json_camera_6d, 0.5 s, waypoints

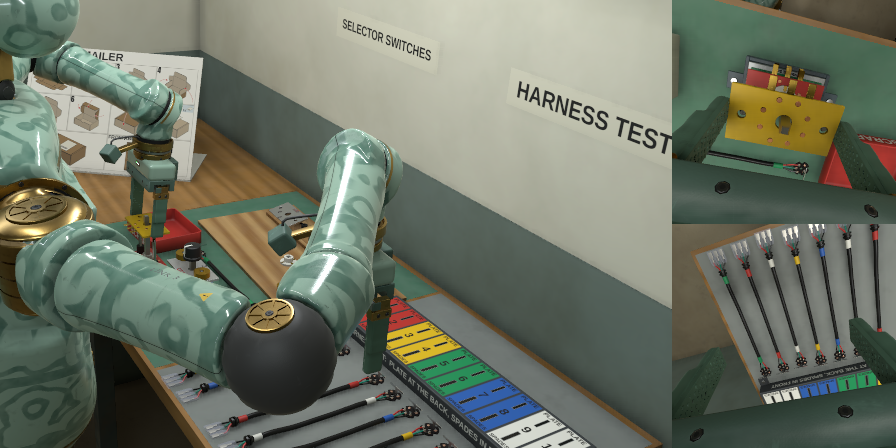R 12 131 996, -6 91 42, -48 -39 78, 110. L -339 -8 1511, -16 92 35, -53 -38 76, 93. Base. Camera 764, 6 -91 -41
{"right": {"position": [0.012, 0.131, 0.996], "rotation": [-0.873, 0.150, -0.464, -0.483, -0.393, 0.783], "gripper": 0.110}, "left": {"position": [-0.339, -0.008, 1.511], "rotation": [-0.832, 0.069, -0.550, -0.532, -0.377, 0.758], "gripper": 0.093}, "base": [0.000, 0.000, 0.000]}

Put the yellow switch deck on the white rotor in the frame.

{"right": {"position": [0.012, 0.132, 0.997], "rotation": [-0.873, 0.150, -0.464, -0.483, -0.393, 0.783], "gripper": 0.110}, "left": {"position": [-0.340, 0.010, 1.519], "rotation": [-0.832, 0.070, -0.550, -0.533, -0.377, 0.758], "gripper": 0.082}, "base": [0.000, 0.000, 0.000]}
